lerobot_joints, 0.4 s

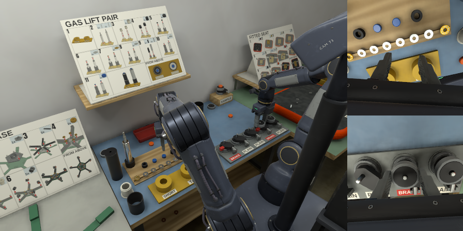R joints 4 -3 -16 119 -23 59 -2, 307 -360 820, 0 0 -100, -12 -99 0, 49. L joints -21 20 -1 97 -20 71 0, 430 127 873, 0 0 -100, -47 -88 0, 48. Torso joints 334. Base. Camera -136 539 1507, 65 -51 -56, -63 -77 -4
{"right_j1.pos": 4.5, "right_j2.pos": -3.3, "right_j3.pos": -15.8, "right_j4.pos": 118.6, "right_j5.pos": -23.0, "right_j6.pos": 59.4, "right_j7.pos": -2.4, "right_grip.pos": 44, "left_j1.pos": -21.4, "left_j2.pos": 20.4, "left_j3.pos": -0.6, "left_j4.pos": 97.0, "left_j5.pos": -19.5, "left_j6.pos": 71.0, "left_j7.pos": 0.4, "left_grip.pos": 43, "t1.pos": 334.3, "forward.pos": 0.0, "left.pos": 0.0, "turn_left.pos": 0.0}

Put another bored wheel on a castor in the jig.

{"right_j1.pos": 4.6, "right_j2.pos": -2.9, "right_j3.pos": -16.0, "right_j4.pos": 119.0, "right_j5.pos": -23.0, "right_j6.pos": 58.7, "right_j7.pos": -2.4, "right_grip.pos": 58, "left_j1.pos": -21.4, "left_j2.pos": 20.4, "left_j3.pos": -0.6, "left_j4.pos": 97.0, "left_j5.pos": -19.5, "left_j6.pos": 71.0, "left_j7.pos": 0.4, "left_grip.pos": 43, "t1.pos": 334.3, "forward.pos": 0.1, "left.pos": 0.1, "turn_left.pos": 0.0}
